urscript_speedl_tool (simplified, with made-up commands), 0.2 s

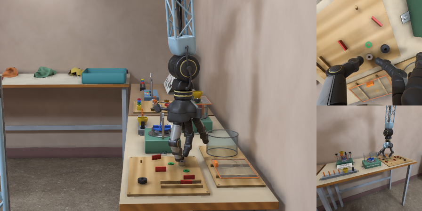R 80 437 1394, 0 100 0, 48 0 88, 30, tips 0 -28 176, 30 124 157, 0 25 178, -30 124 157. Camera 484, 0 20 98, 100 0 0

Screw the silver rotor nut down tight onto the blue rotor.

speedl(in_tool([-0.001, 0.001, 0.072, 0.00, 0.00, -0.05]), a=5)
rq_move(203)
set_thumb([0.000, 0.000, 0.000])
set_index([0.000, 0.000, 0.000])
set_middle([0.000, 0.000, 0.000])
set_ring([0.000, 0.000, 0.000])
